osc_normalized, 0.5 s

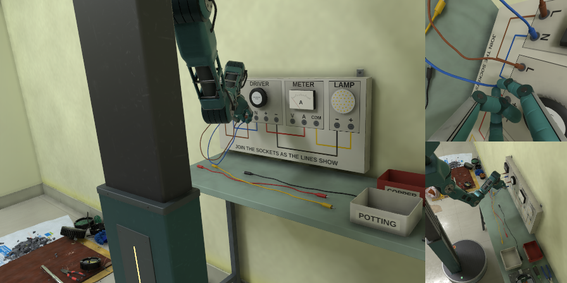R 577 211 1041, 68 14 -72, 73 -22 65, 17, tips 0 30 107, 9 5 154, -9 5 154. Base. Camera -594 -620 1357, 73 63 -26, 63 -77 -9

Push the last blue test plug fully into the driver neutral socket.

[0.104, -0.008, -0.001, 0.012, -0.005, 0.004, 0.75, 0.000, 0.000, 0.000, 0.000, 0.000, 0.000, 0.000, 0.000, 0.000, 0.000, 0.000, 0.000]
